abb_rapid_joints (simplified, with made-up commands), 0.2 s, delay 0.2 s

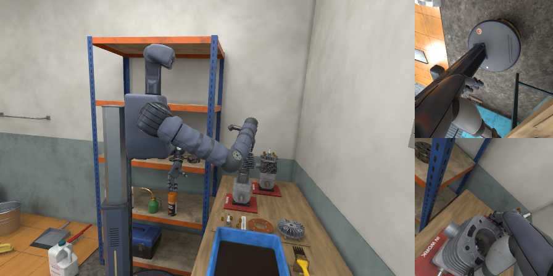R joints 60 5 -51 81 59 -80 -13, 556 94 301, 0 -1 -100, 33 94 -1, 96, tips 19 -10 123, 21 114 119, 4 112 124, -13 112 119, -28 105 102. L joints -39 14 9 136 54 -102 136, 200 150 119, 26 -88 -40, 57 -20 80, 96, tips 15 12 123, 21 -106 124, 4 -106 125, -13 -107 122, -28 -104 102. Torso joints 827. Base. Camera 116 -969 602, 20 96 -18, 98 -19 5
T_ROB_R: MoveAbsJ [60.3,4.7,-50.7,81.0,59.3,-80.2,-13.4], v10, fine, tool0;
T_ROB_R: g_MoveTo 96.0;
T_ROB_R: Set_thumb [19.3,-10.1,123.0];
T_ROB_R: Set_index [20.9,114.2,119.0];
T_ROB_R: Set_middle [3.7,112.2,124.0];
T_ROB_R: Set_ring [-12.6,112.1,118.8];
T_ROB_R: Set_little [-27.8,104.7,101.8];
T_ROB_L: MoveAbsJ [-38.6,14.0,9.1,135.8,53.7,-101.8,135.9], v10, fine, tool0;
T_ROB_L: g_MoveTo 96.0;
T_ROB_L: Set_thumb [15.1,12.0,123.1];
T_ROB_L: Set_index [21.1,-105.7,124.2];
T_ROB_L: Set_middle [4.0,-106.2,125.3];
T_ROB_L: Set_ring [-12.5,-106.9,121.6];
T_ROB_L: Set_little [-28.1,-104.4,102.2];
Set_torso [826.9];
Set_base [0.0,0.0,0.0];

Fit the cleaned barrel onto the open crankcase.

T_ROB_R: MoveAbsJ [56.1,5.5,-52.1,80.4,57.7,-75.9,-16.1], v150, fine, tool0;
T_ROB_R: g_MoveTo 93.5;
T_ROB_R: Set_thumb [17.4,34.2,122.8];
T_ROB_R: Set_index [21.0,87.8,125.3];
T_ROB_R: Set_middle [4.4,92.8,126.0];
T_ROB_R: Set_ring [-12.0,104.8,121.0];
T_ROB_R: Set_little [-27.8,104.5,101.9];
T_ROB_L: MoveAbsJ [-39.0,14.0,9.2,136.0,53.6,-101.5,135.6], v10, fine, tool0;
